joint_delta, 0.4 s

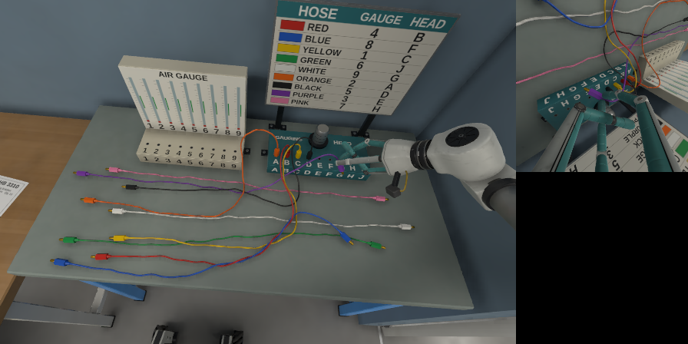R joints -52 113 27 75 -26 49 105, 652 -423 126, 40 48 -78, 53 58 62, 34, tips 0 53 154, 7 3 200, -8 4 200. Torso joints 333. Base. Camera 236 -191 692, 54 -1 -84, 7 -100 6

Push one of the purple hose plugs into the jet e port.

R353431585634869251199498t500500500i486498495m513498496 B500500500
